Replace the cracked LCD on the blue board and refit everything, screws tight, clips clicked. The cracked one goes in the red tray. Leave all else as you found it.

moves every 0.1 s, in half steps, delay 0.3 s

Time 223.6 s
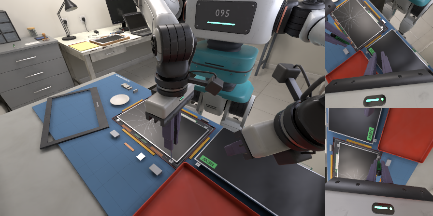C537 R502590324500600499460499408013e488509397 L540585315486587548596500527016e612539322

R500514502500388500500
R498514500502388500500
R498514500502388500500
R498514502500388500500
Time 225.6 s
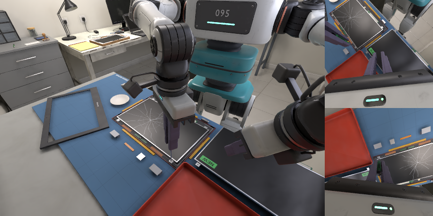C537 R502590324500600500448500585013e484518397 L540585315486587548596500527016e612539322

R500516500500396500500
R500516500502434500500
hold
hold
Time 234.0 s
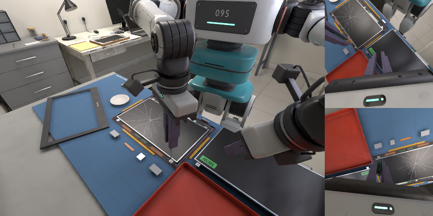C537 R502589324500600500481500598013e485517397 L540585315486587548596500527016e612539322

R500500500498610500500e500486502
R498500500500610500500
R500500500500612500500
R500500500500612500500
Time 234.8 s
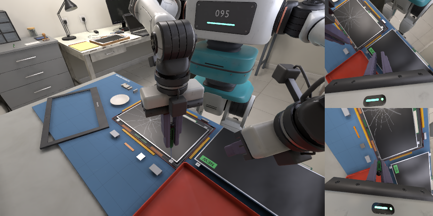C537 R502589324500600500600500509013e486514397 L540585315486587548596500527016e612539322

R500500500500610500500
R502500500500610500500
R500500500500610502500e512484498
R500498500500610502500
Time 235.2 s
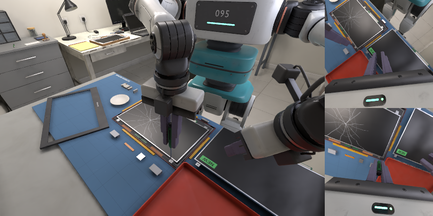C537 R502589324500600500573500432013e486512397 L540585315486587548596500527016e612539322

R500498500500612500500
R500500500500612500500
R500500500500610500500
R500500500500610500500
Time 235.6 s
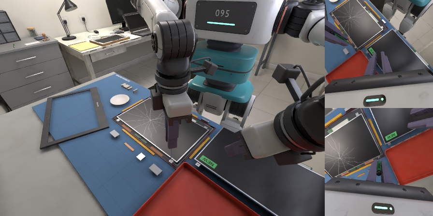C537 R502589324500600500499500400013e488510397 L540585315486587548596500527016e612539322

R500500500500612500500
R500500500500604500500
R500500500500564500500
R500500500500522500500
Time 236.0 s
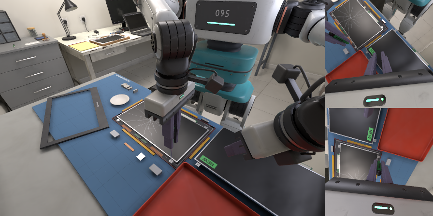C537 R502589324500600500425500434013e489508397 L540585315486587548596500527016e612539322

R500500500500504500500
hold
hold
R500508500
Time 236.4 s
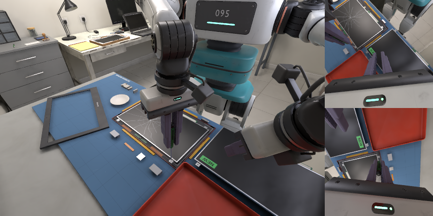C537 R502589324500600500409500459013e490507397 L540585315486587548596500527016e612539322

R500514500500492500500
R500512500500454500500
R500506500500412500500
R500506500500392500500
R500506500500388500500
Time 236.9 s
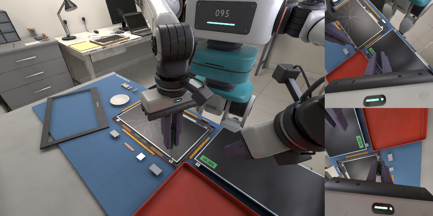C537 R502590324500600500412500453013e490508397 L540585315486587548596500527016e612539322

R500506500500388500500
R500506500500388500500
R500506500500386500500
R500506500500386500500
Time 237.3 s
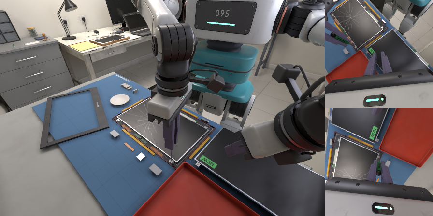C537 R502590324500600500472500404013e488510397 L540585315486587548596500527016e612539322

R500506500502388500500e498506502
R500506500502388500500
R500506502500388500500
R500506502500388500500
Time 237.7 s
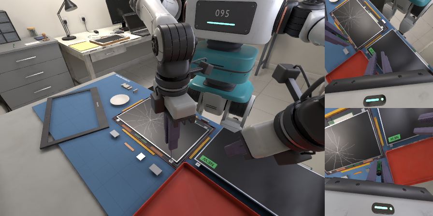C537 R502590324500600500553500415013e487512397 L540585315486587548596500527016e612539322

R500506500502386500500
R500506500502386500500
R500506502500388500500
R500506502500388500500
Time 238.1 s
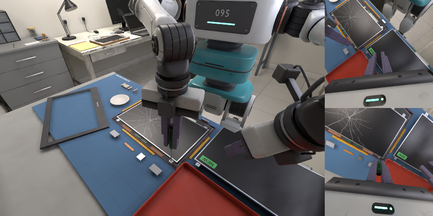C537 R502590324499600499598500482013e486514397 L540585315486587548596500527016e612539322

R500506500502388500500
R498506500502388500500
R498506502502388500500
R498506502500388500500
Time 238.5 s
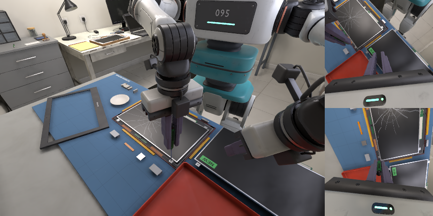C537 R502590324500600499579501561013e485516397 L540585315486587548596500527016e612539322

R500506500500386500500
R500506500502386500500
R500506500502388502500
R500506500500388502500
